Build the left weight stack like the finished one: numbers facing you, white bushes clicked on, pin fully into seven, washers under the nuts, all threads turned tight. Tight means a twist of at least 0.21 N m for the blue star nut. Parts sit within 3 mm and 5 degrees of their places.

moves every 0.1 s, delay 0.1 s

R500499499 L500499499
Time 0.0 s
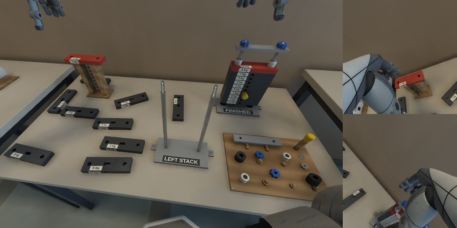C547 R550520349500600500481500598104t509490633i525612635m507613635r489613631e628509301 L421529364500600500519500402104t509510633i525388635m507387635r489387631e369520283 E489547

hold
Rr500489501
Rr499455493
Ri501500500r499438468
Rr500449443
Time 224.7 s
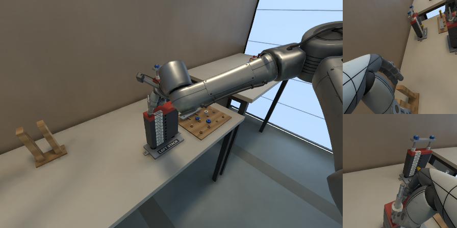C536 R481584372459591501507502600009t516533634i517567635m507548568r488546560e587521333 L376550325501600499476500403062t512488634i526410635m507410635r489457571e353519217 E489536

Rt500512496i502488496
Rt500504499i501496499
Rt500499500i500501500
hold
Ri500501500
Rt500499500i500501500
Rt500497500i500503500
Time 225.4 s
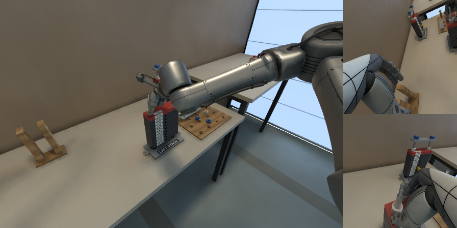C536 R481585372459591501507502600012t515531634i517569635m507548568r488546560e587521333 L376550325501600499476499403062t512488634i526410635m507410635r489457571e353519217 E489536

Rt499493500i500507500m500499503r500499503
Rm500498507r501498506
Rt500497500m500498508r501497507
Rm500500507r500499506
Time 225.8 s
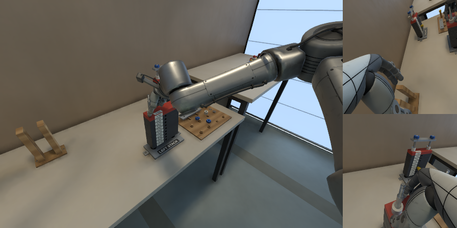C536 R480585372459591501507502600020t514525634i517575635m507547571r489545563e587521333 L376550325501600499476499403062t512488634i526410635m507410635r489457571e353519217 E489536

Rm500501505r500500505
Rm500500502r500500503
Ri499500500m500500502
R501498499
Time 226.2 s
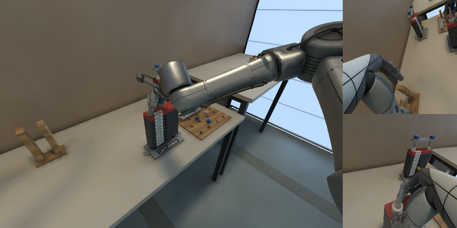C536 R480585372459591501507502600021t514525634i517577635m507547579r489543571e587521333 L376550325501600499476499403062t512488634i526410635m507410635r489457571e353519217 E489536

R501495499
R501491498
R501488498
R501488498
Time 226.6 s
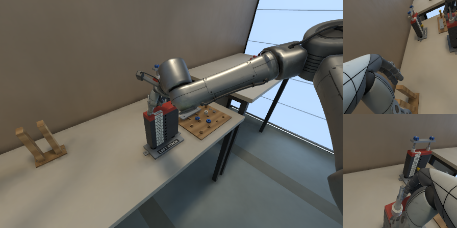C536 R480582372458591501507502600021t514525634i516577635m507547580r489543571e587520333 L376550325501600499476499403062t512488634i526410635m507410635r489457571e353519217 E489536

R501492499
hold
hold
R501499499
Rt500501500i500498500
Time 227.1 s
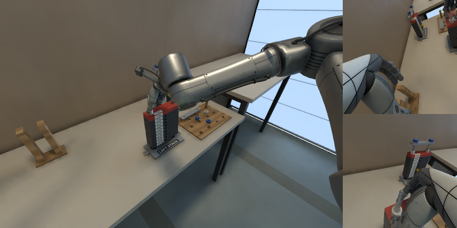C536 R480580372459591501507502600021t514525634i516577635m507547580r489543571e587518332 L376550325501600499476499403062t512488634i526410635m507410635r489457571e353519217 E489536

Rt500504500i500494500
Rt501507500i500491500
Rt501510501i500494500
Ri500494500
Rt501503500i501495500
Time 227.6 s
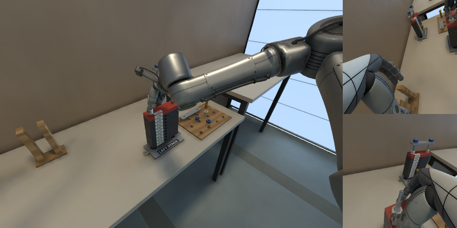C536 R480580372459591501507502600009t516533635i516569636m507547580r489543571e587518332 L376550325501600499476499403062t512488634i526410635m507410635r489457571e353519217 E489536

Rt500501499i500497499
Rt501507498i501493498m500500499r500500499
Rt500501500i500499500m499500500r500500501
Ri500500501r500500501
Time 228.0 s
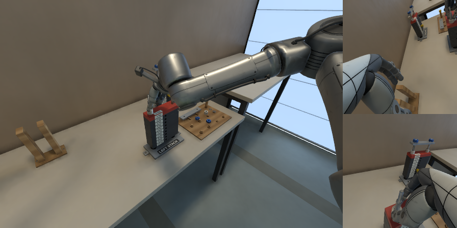C536 R480580372459591501507502600001t517538633i517564635m507547580r489543570e587518332 L376550325501600499476499403062t512488634i526410635m507410635r489457571e353519217 E489536

Rt500504498i501495498r500501500
Rt501513496i502486495m500500497r500500497
Rt500499501i500501500m501500500r500500501
R501499499t499497502r500500501
R502500499t499497501m500500502
R501503499e498499501
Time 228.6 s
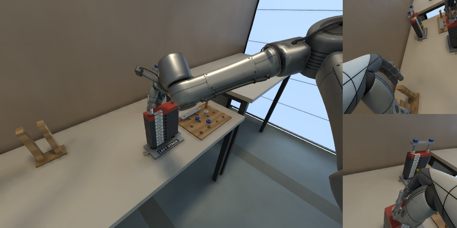C536 R480580372459591501507502600002t516537634i517565635m507547579r489544571e587518332 L376550325501600499476499403062t512488634i526410635m507410635r489457571e353519217 E489536

R501505499
R501508499
R501513499t500501500
R501517499i499500500
